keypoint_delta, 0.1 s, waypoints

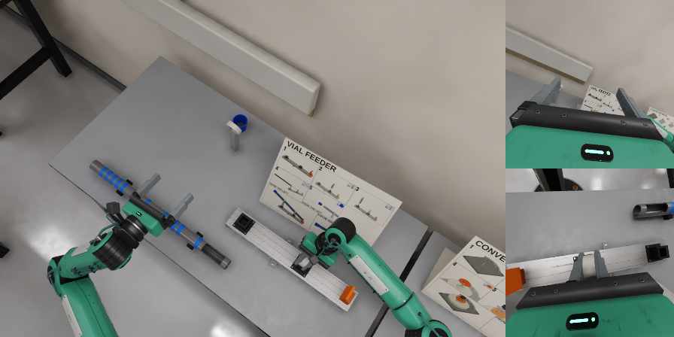R 177 1391 303, -45 86 -25, -78 -25 57, 18. L -192 1034 417, 60 7 80, 78 -27 -56, 110. Base. Camera 1517, 1 91 42, 100 -1 0

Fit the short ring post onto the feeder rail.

R501505499484495512512504492 L500500500500500500500500500
